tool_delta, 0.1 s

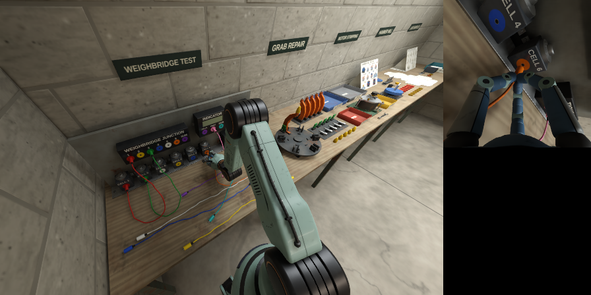R -69 672 624, -47 42 78, 63 -45 63, 3, tips 0 -10 146, 6 4 145, -9 7 147. Base. Camera 1567, 0 69 72, 100 0 0

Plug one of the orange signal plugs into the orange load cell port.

R503502507500500500497t500504498i499500499m504496498 B500500500
